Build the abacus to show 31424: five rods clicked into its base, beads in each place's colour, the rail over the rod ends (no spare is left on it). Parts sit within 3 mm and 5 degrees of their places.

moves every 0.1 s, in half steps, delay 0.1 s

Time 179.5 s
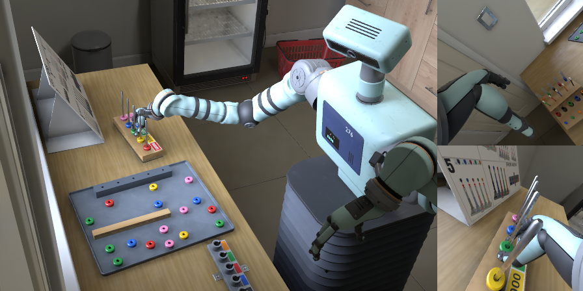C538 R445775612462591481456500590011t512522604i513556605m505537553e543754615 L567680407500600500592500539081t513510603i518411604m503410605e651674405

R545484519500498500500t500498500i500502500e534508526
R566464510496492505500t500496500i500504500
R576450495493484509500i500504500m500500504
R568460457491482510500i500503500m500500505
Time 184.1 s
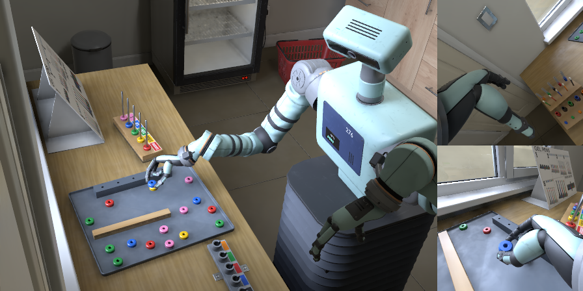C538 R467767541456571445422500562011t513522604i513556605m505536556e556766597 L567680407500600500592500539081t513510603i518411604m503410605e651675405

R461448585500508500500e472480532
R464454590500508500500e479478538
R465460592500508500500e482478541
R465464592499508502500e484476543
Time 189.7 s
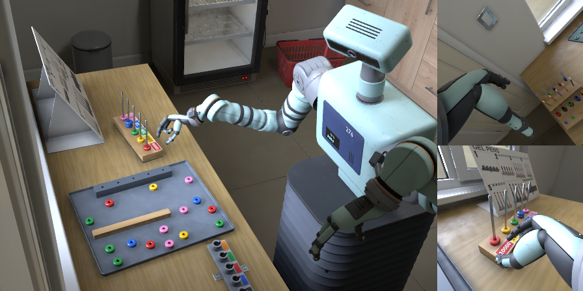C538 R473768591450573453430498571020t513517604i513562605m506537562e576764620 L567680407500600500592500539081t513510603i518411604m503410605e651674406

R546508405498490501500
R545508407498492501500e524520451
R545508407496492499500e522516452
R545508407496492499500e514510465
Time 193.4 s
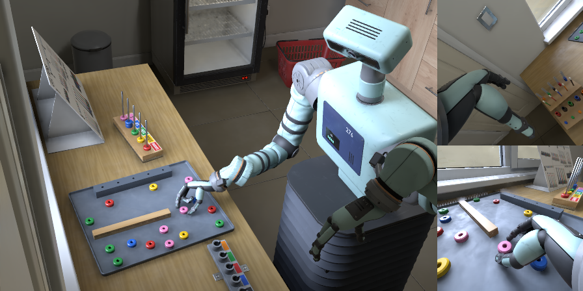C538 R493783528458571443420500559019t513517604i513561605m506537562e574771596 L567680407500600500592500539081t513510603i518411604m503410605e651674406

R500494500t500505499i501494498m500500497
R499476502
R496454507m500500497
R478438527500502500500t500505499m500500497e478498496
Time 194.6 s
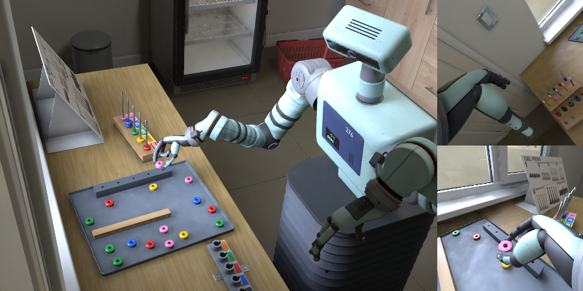C538 R473759550458571443420500560012t513522604i513556605m506537555e558766604 L567680407500600500592500539081t513510603i518411604m503410605e651675405

R440468585e465468544
R442468586501504502500e468466545
R445468584i500495499
R443468584500502500500t500507499i500494499
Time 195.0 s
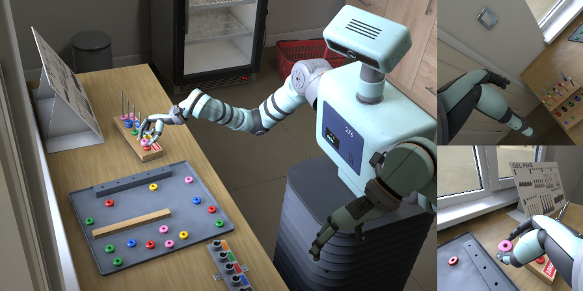C538 R458751571456571444421500562012t513522604i513556605m506538554e551759614 L567680407500600500592500539081t513510603i518411604m503410605e651675405

R442468586t500506499i500495499
R446472589t501507499i501493499
R450474590499502502500t501508498i502491498m500500499
R457480594t501510498i502490498
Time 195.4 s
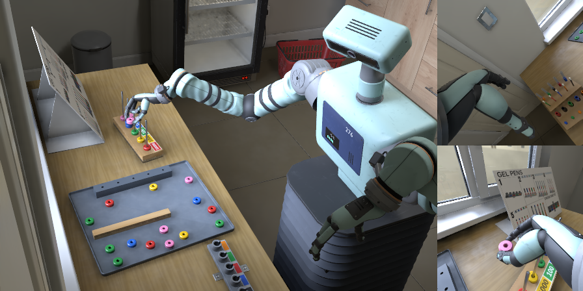C538 R447746587457571444421500562012t513522604i513556605m506538554e544750622 L567680407500600500592500539081t513510603i518411604m503410605e651675405

R462486597502504501500t501511497i502489497
R467492601t501513497i501488497
R473496603i501488496
R482504601i501487496
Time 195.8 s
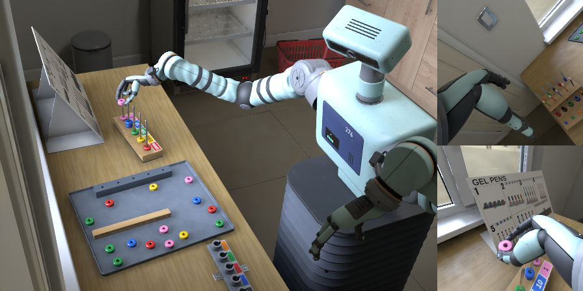C538 R436742611456571445422500563011t513523604i514556605m506538553e541742629 L567680407500600500592500539081t513510603i518411604m503410605e651675405

R489508597
R495508576502504501500
R500506550
R502502523
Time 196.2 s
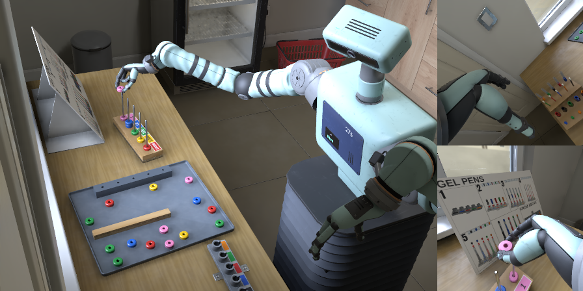C538 R433743631455570445423500564011t513523604i513555605m506538553e541737633 L567680407500600500592500539081t513510603i518411604m503410605e651675405

R502498507
hold
hold
hold
hold
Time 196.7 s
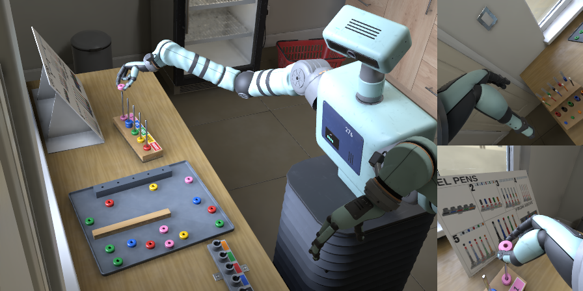C538 R433744634455571446423500564011t513523604i513555605m506538553e541736634 L567680407500600500592500539081t513510603i518411604m503410605e651674405

R502498499
R503496497
hold
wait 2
R502504499
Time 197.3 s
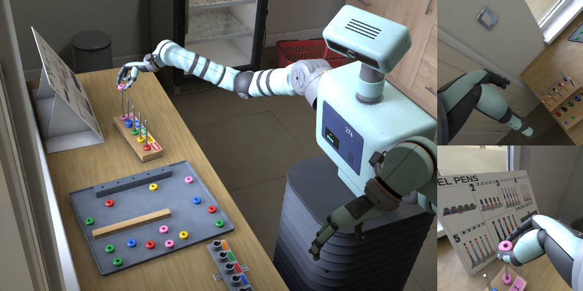C538 R433744633455571446423500564011t513523604i513555605m506538553e541736634 L567680407500600500592500539081t513510603i518411604m503410605e651674405

R505510497
R505516497
R502520499
R502530501
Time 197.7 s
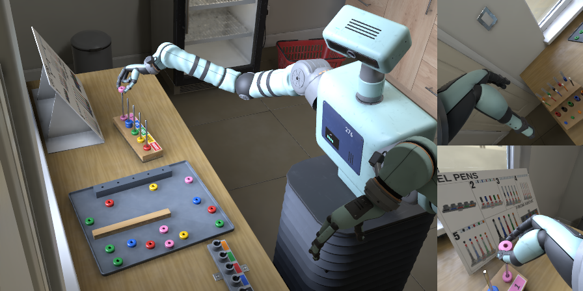C538 R433747633455571446423500564011t513523604i513555605m506538553e542738634 L567680407500600500592500539081t513510603i518411604m503410605e651674405

R502542499
R502558499
R502572501
R502572501
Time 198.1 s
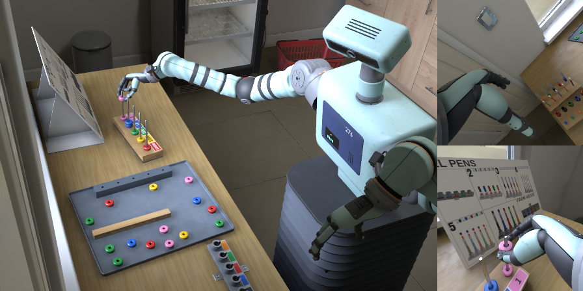C538 R433757633455571446423500564011t513523604i513556605m506538553e543741632 L567680407500600500592500539081t513510603i518411604m503410605e651674405

R502564501
R502546499
R502526499
R502508501
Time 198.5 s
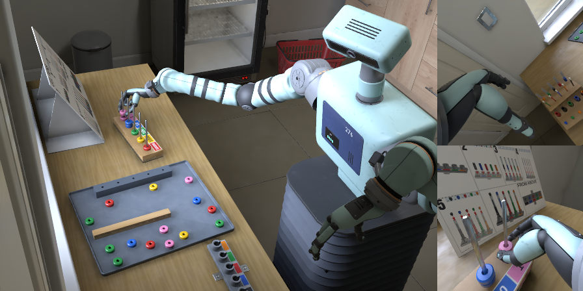C538 R433771633455571446423500564011t513523604i513556605m506538553e544745628 L567680407500600500592500539081t513510603i518411604m503410605e651675405

hold
hold
Rt500513496
hold
hold
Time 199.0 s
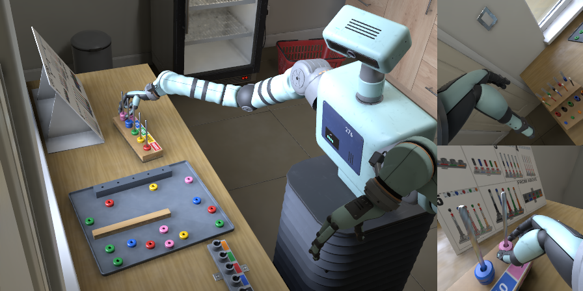C538 R433773633455571446423500564011t513523604i513556605m506538553e544745628 L567680407500600500592500539081t513510603i518411604m503410605e651674405

hold
hold
Rt500507499i501494499
R502498501t501500500i500499500
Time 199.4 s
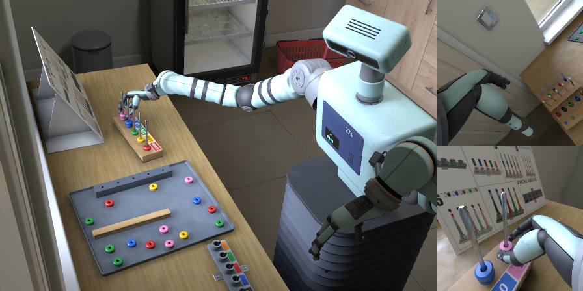C538 R433773633455571446423500564011t513523604i513556605m506538553e544745628 L567680407500600500592500539081t513510603i518411604m503410605e651674405

Rt500499500i500501500
R503498503t500499500i500501500
R517494515t500498500i500502500
R536486527t500498500i500502500
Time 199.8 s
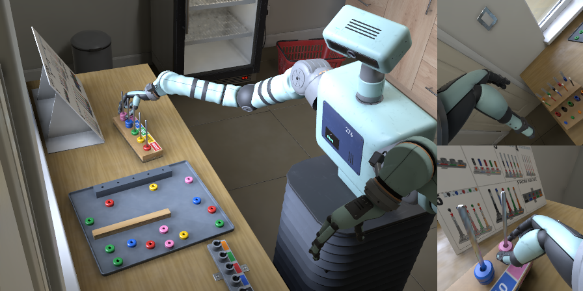C538 R433773633455571446423500564014t513521605i513558605m506538553e544745628 L567680407500600500592500539081t513510603i518411604m503410605e651674405

R563474512t500496500i500503500
R583466486498498499500i500503500m500499504
R588464461t500497500m500500505
R583466442m500500505e576528505
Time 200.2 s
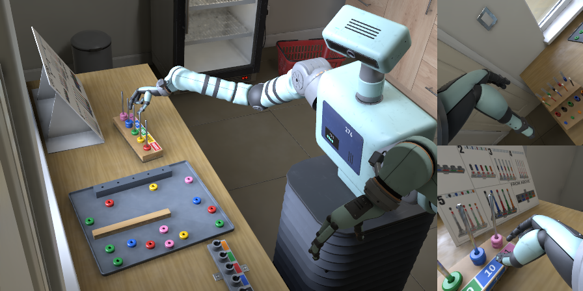C538 R445768635455571446423500564018t513518605i513561605m506537554e556748634 L567680407500600500592500539081t513510603i518411604m503410605e651675405

R573474427m500500505e561530490
R563482416498496499500m500499504e549530483
R551490408
R541494401m500500502
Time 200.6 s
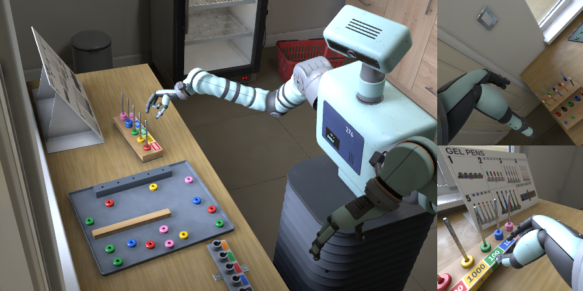C538 R461763620455571446423500564020t513517605i513562605m506537560e570754633 L567680407500600500592500539081t513510603i518411604m503410605e651674406

R533496397
R531498397500496500500
R530500396
R527502397
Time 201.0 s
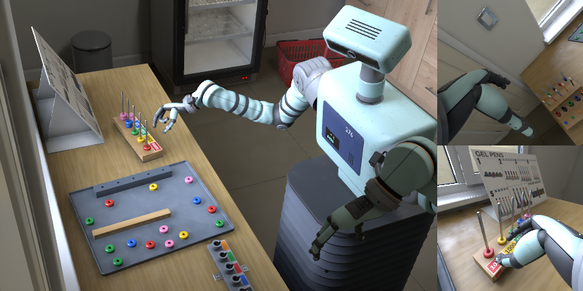C538 R469763598455571445422500563020t513517605i513562605m506537562e574762623 L567680407500600500592500539081t513510603i518411604m503410605e651674406

R525502399498498499500
R521502398
R519506397
R517508397500498500500e496516432
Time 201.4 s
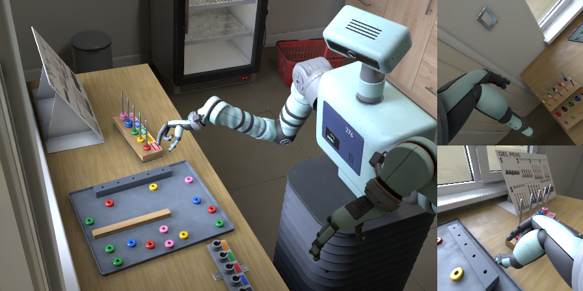C538 R474764575456571445422500562020t513517605i513562605m506537562e574768609 L567680407500600500592500539081t513510603i518411604m503410605e651674406

R513508396e485506456
R511508397e473500471
R508512398498498499500e466500472
R504514399498496499500e460498472
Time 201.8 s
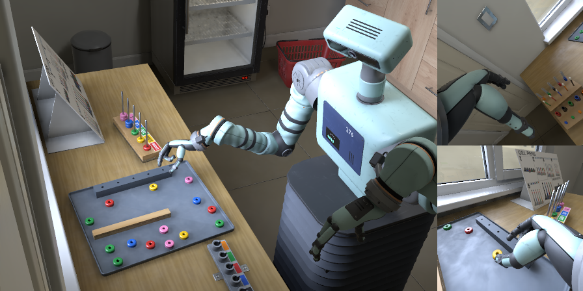C538 R477766555456571445421500562020t513517605i513562605m506537562e571770597 L567680407500600500592500539081t513510603i518411604m503410605e651674406

R502512399e454494470
R502512399e452490464
R502514399e451488459
R502514399498498499500e448484456
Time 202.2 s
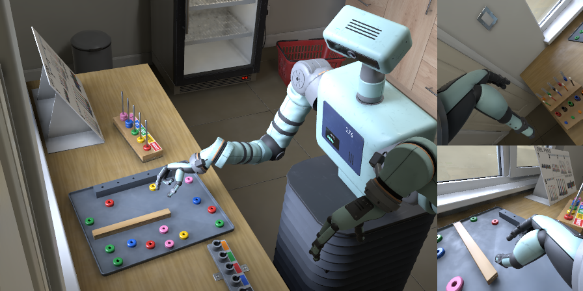C538 R477769532457571444421500561020t513517605i513562605m506537562e561769590 L567680407500600500592500539081t513510603i518411604m503410605e651674405

R503512401e441478458
R502510407500498500500e447476454
R501508430e469482456
R502504455
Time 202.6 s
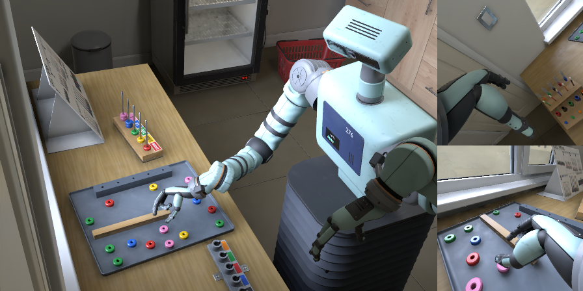C538 R477773507457571444420499560020t513517605i513562605m506537562e550765579 L567680407500600500592500539081t513510603i518411604m503410605e651674405

R502500478498498499500
hold
hold
hold
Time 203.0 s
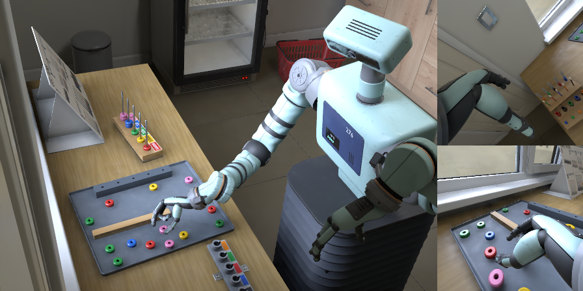C538 R478774500457570443420500560020t513517605i513562605m506537562e548764575 L567680407500600500592500539081t513510603i518411604m503410605e651674405

hold
hold
R501498504
R501500504
hold
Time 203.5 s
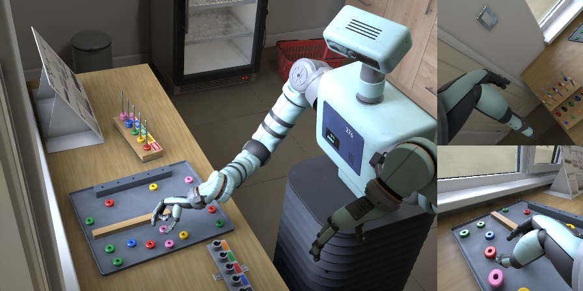C538 R477774500458570443420500560020t513517605i513562605m506537562e548764575 L567680407500600500592500539081t513510603i518411604m503410605e651674405

hold
hold
R489506488
R478516475
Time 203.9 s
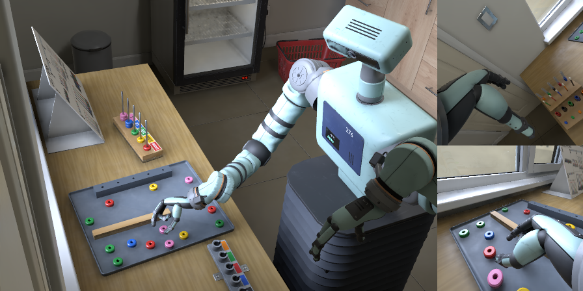C538 R477775500458570443420500560020t513517605i513562605m506537562e548764575 L567680407500600500592500539081t513510603i518411604m503410605e651674405

R475524470
R477526473
R484524483
R493520494
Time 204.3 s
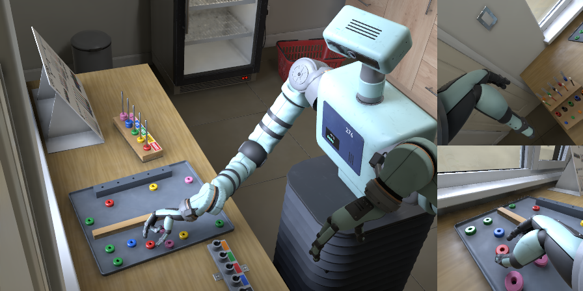C538 R472781493457570443420500560020t513517605i513562605m506537562e545761570 L567680407500600500592500539081t513510603i518411604m503410605e651674405

R498510499
hold
R501498502
hold
Rt500503500i500497500
Rt500508500i500495500
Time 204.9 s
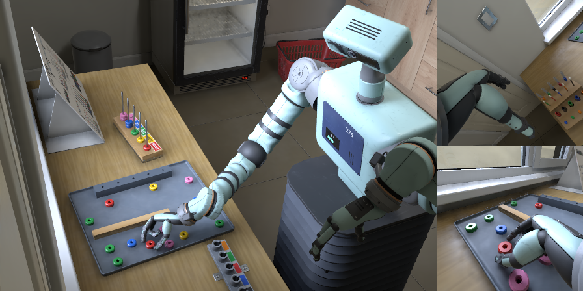C538 R471783493458570443420500560020t513517604i513562605m506537562e544760569 L567680407500600500592500539081t513510603i518411604m503410605e651674405

Rt500510500i500495500
Rt499505500i500494500
Rt499500500i500498500
Rt500504498i501493498m500500499
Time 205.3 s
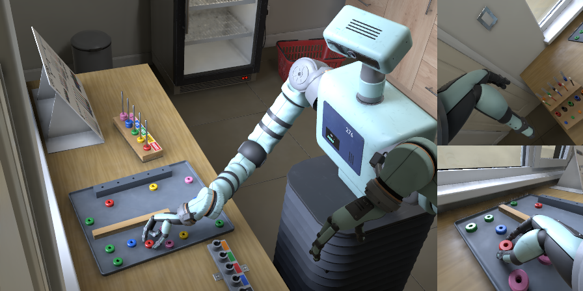C538 R471783493458570443420500560012t513523605i513558606m506537562e544760569 L567680407500600500592500539081t513510603i518411604m503410605e651674405

Rt500510497i501489497m500500497
Rt501514496i502486496
R501494502t500512497i501490497m500500497
R501476504t500507499i501494499m500500497e491496502
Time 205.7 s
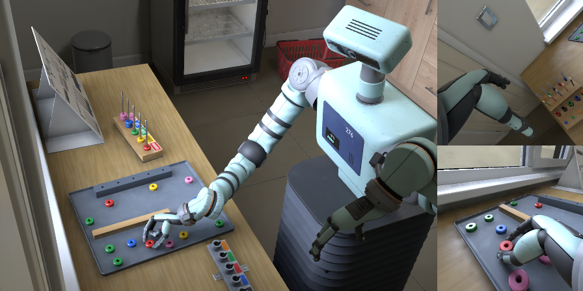C538 R471783493458570443420500560010t513523604i513556605m506537560e544760569 L567680407500600500592500539081t513510603i518411604m503410605e651674405

R499456510t500505499i500495499e491496504
R495446540500502500500i501495499m500500497e498502520
R492448573500506500500e504508538
R491454591500508500500t501506498m500500498e506512552
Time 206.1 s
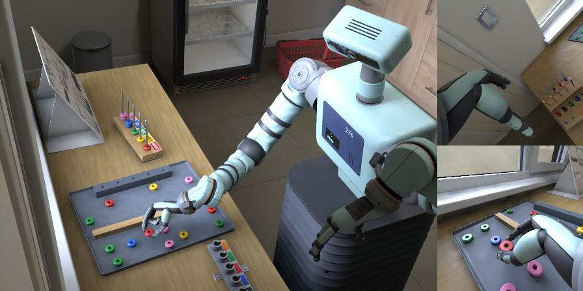C538 R470774499457571444420500561011t513523604i513556605m506537556e543760571 L567680407500600500592500539081t513510603i518411604m503410605e651674405

R489458597500508500500t501508498i501492498m500500498e506510554
R489458599500508500500t501509498i501491498e506506554
R489458597500508500500t501510497i501490497m500501498e506504552
R489460599502508501500t501512497i501488497e507502550
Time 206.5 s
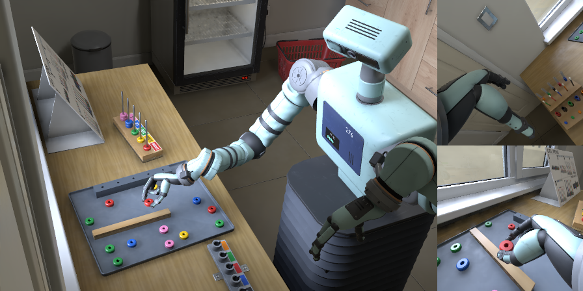C538 R468765519454570446424500565010t513524604i513556605m506537554e545763583 L567680407500600500592500539081t513510603i518411604m503410605e651674405

R487460598502508501500t501513496i501487496e505500549
R487458598500508500500e505496547
R489458599500508500500e505494547
R489460599500508500500t501512497e503492547
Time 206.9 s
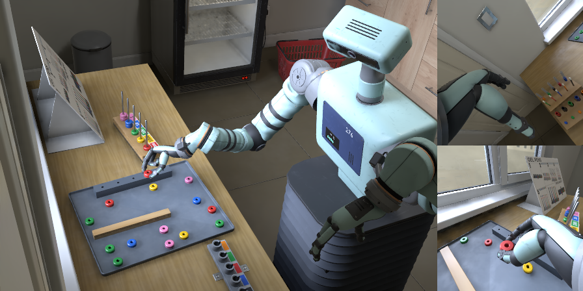C538 R465757541451571449428500569010t513524604i512556605m506538553e547763594 L567680407500600500592500539081t513510603i518411604m503410605e651675405

R489460597500510500500e501492546
R489460597500510500500t501510497i502489497e500488546
R489462599502508501500t501509498i502491498
R489466599502508501500t501508498i502492498
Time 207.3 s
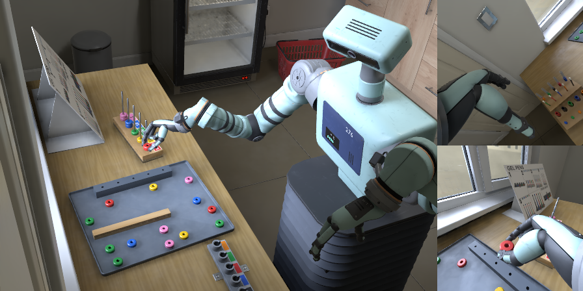C538 R462748562448571452432500573010t513524604i513556605m506538553e547761605 L567680407500600500592500539081t513510603i518411604m503410605e651675405

R488472601500508500500t501505499i501495499e509482550
R488482601500508500500m500500501e513480556
R490490595499508502500t500505499e518482553
R493498575499506502500
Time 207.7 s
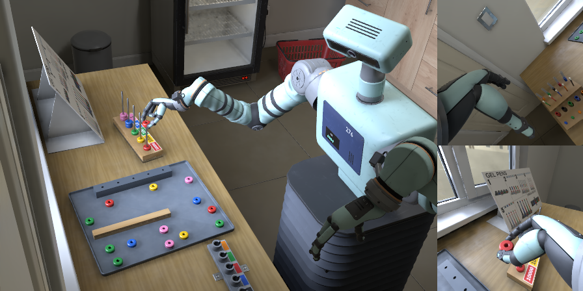C538 R459744584446571455436500577011t514523604i513556605m506538553e550757616 L567680407500600500592500539081t513510603i518411604m503410605e651674405

R496502551500504500500
R497500524
R500496506502502501500
R502498501
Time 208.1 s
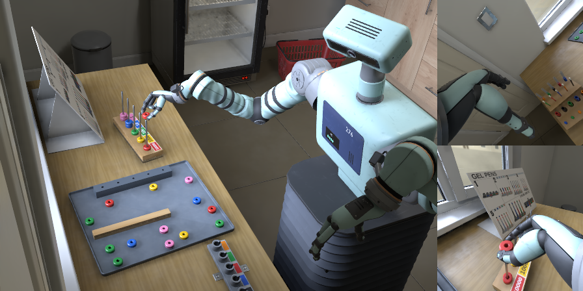C538 R458744593444570456438500578011t513523604i513556605m506538554e553755623 L567680407500600500592500539081t513510603i518411604m503410605e651674405

R502498501
hold
hold
R501504498
R501510496
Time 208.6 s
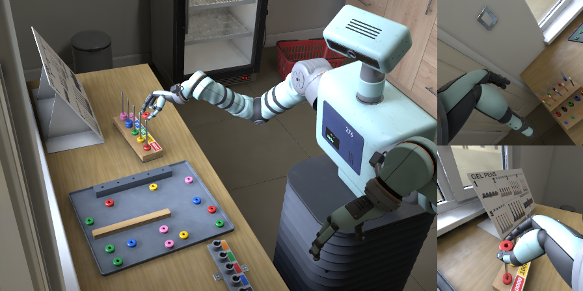C538 R458744593444571456438500579011t513523604i513556605m506538554e553755622 L567680407500600500592500539081t513510603i518411604m503410605e651674405

R502516499
R502520501
R501532502
R502544501
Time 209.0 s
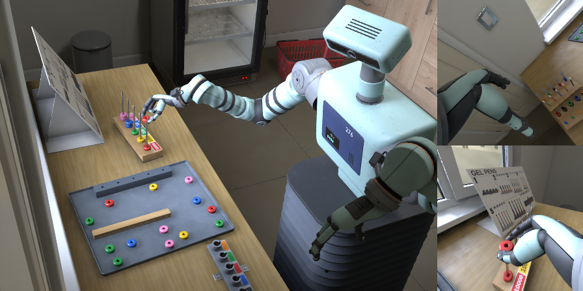C538 R458748592444571457438500579011t513523604i513556605m506538554e554756622 L567680407500600500592500539081t513510603i518411604m503410605e651674405

R502560501e526510503
R502572501e528510504
R502572501e527510499
R501564502t502506499i500495499m500499501e521510498
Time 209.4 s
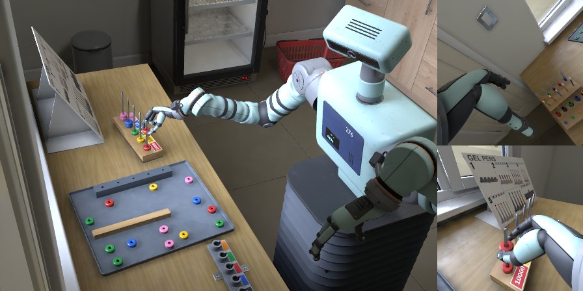C538 R458761592444571457438500579011t513523604i513556605m506538554e560758623 L567680407500600500592500539081t513510603i518411604m503410605e651674405

R502546501e513506498
R502524501
R502510501
hold
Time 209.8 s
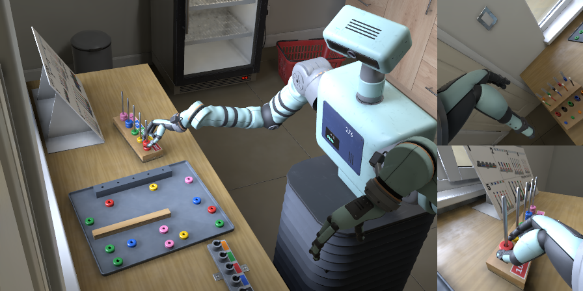C538 R458772592444571457438500579011t515523604i513556605m506537555e563760622 L567680407500600500592500539081t513510603i518411604m503410605e651674405

hold
R501496502t499505499
Rt499504499i500496499
R501498502t500501500i500499500
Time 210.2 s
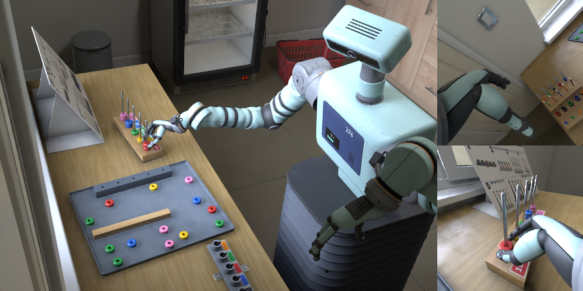C538 R458773592444571457438500579011t514523604i513556605m506537555e564760622 L567680407500600500592500539081t513510603i518411604m503410605e651674405

R502500501t501500500i500501500
R502500501t501499500
R503500503t500498500i500502500
R519494514t500497500i500502500
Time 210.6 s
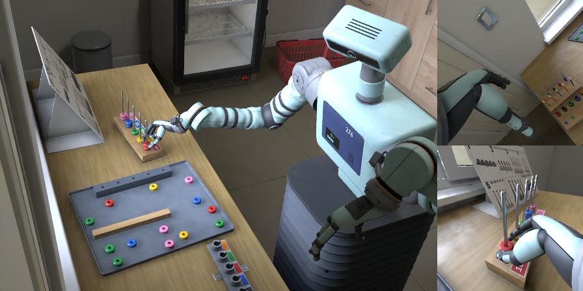C538 R458773592444571457438500579013t515522605i512558606m506537555e564760622 L567680407500600500592500539081t513510603i518411604m503410605e651674405

R540486520t500495500i500504500m500500501
R561474499500496500500t499496500m500500504
R570464466500494500500m500500505
R551472431498492499500m499500505e512516479
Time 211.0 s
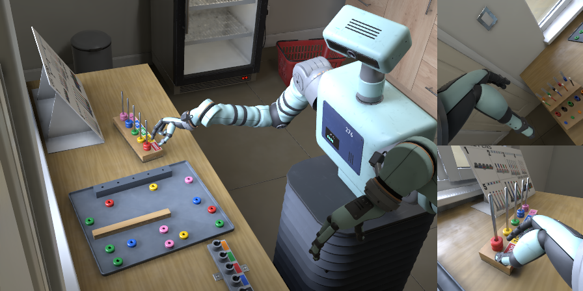C538 R468769592445571456437500578019t514518605i512562606m506537557e571760625 L567680407500600500592500539081t513510603i518411604m503410605e651674405

R520484406498490499500t499499500m499500504e482520460
R494496396500490500500e463522442
R477504398500492500500e452518434
R473506399500492500500e450514434
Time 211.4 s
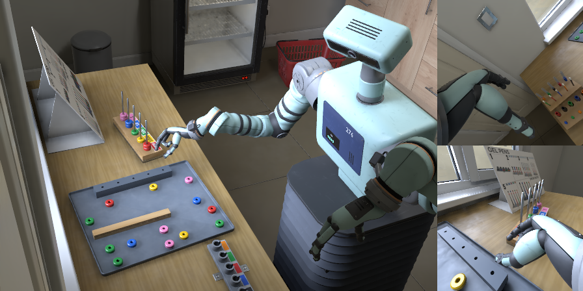C538 R471767572448571452432500574020t513517605i512563606m505537562e569764616 L567680407500600500592500539081t513510603i518411604m503410605e651674406

R475506399500492500500e453508432
R474506401500492500500e453504432
R472506401498492499500e454500435
R473506399498492501500e455494433
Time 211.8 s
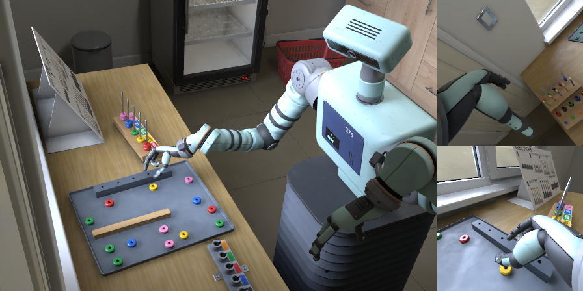C538 R465769550451571450428500570020t513517605i512563606m505537562e558767601 L567680407500600500592500539081t513510603i518411604m503410605e651674405

R475506399499492502500e457490434
R474506401500492500500e457486434
R474506401498492499500e457480434
R472506401498492499500e457474434
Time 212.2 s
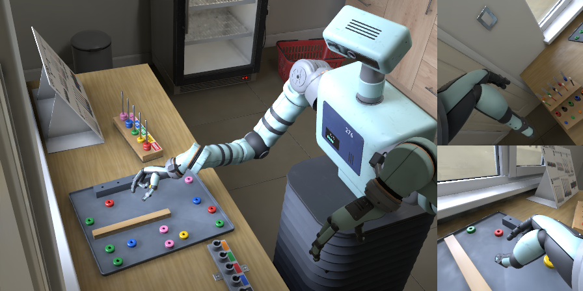C538 R459772527454571447424500566020t513517605i512563606m505537562e549765586 L567680407500600500592500539081t513510603i518411604m503410605e651675405

R474506401500492500500e449466440
R474506403500494500500e445458445
R474506409498494499500e454456443
R480504430498494499500
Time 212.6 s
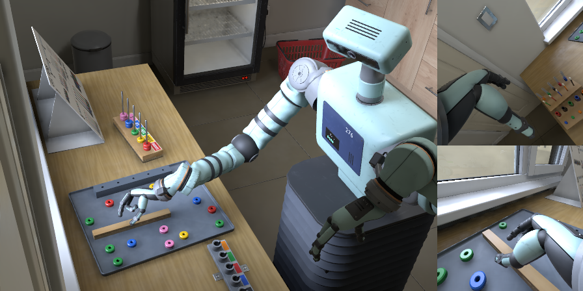C538 R452774504456571445421499562020t513517605i512563606m505537562e538758573 L567680407500600500592500539081t513510603i518411604m503410605e651675405

R488500455
R495498482
hold
R501496502
